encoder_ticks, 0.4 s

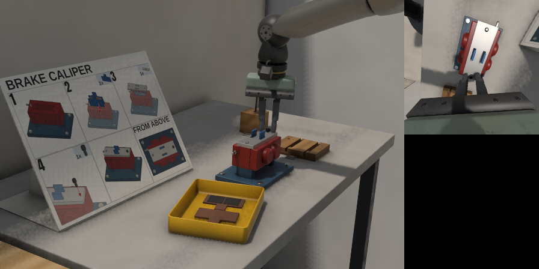R joints 44 28 34 91 -17 66 61, 544 -179 108, 0 0 -100, 92 38 0, 17. Torso joints 420. Camera -61 1075 524, 51 -81 -31, -84 -54 4
2551,2365,2434,3080,1858,2804,2741,17,420

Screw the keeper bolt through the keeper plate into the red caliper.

2644,2403,2574,3083,1777,2820,2182,17,421
